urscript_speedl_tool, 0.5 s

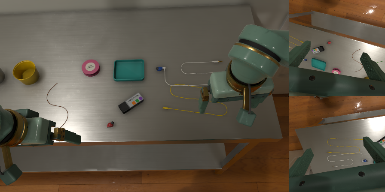R 164 562 249, 0 100 0, -100 0 -9, 110. L -240 577 176, 24 96 12, -97 24 5, 110. Camera 811, -5 90 44, 100 5 0

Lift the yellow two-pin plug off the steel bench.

speedl(in_tool([0.000, 0.000, 0.000, 0.00, 0.00, 0.00]), a=5) # right
rq_move(0) # right
speedl(in_tool([-0.085, -0.102, 0.161, 0.50, -0.16, 0.76]), a=5) # left
rq_move(0) # left
